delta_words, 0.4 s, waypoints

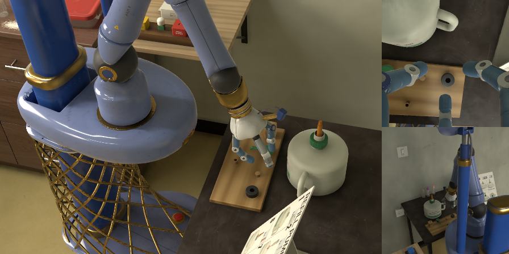R 82 1181 1050, 34 93 -16, -63 10 -77, 51, tips 0 -34 146, 29 17 146, -30 17 147. Base. Camera 1328, -6 71 70, 100 9 0

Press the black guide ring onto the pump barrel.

R left 27 down 61 near 10 tipaway 4 tipleft 10 open 1t500500500i500500500m500500500 B500500500
